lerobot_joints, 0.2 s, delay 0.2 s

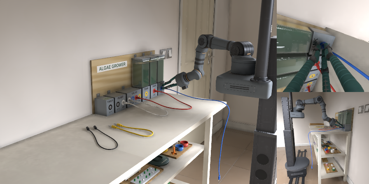R joints 68 -44 76 96 -7 -65 -128, 711 -295 923, 90 -1 -44, -23 -87 -44, 16. Torso joints 864. Base. Camera -341 1592 1414, 55 -80 -24, -83 -56 -1
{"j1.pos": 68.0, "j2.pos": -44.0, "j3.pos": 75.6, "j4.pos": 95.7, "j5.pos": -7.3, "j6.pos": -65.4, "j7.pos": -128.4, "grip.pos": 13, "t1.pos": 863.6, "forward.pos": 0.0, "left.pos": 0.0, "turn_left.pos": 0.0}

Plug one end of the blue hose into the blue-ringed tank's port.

{"j1.pos": 68.0, "j2.pos": -44.0, "j3.pos": 75.4, "j4.pos": 95.9, "j5.pos": -7.7, "j6.pos": -65.2, "j7.pos": -128.1, "grip.pos": 22, "t1.pos": 863.6, "forward.pos": 0.0, "left.pos": 0.0, "turn_left.pos": 0.0}
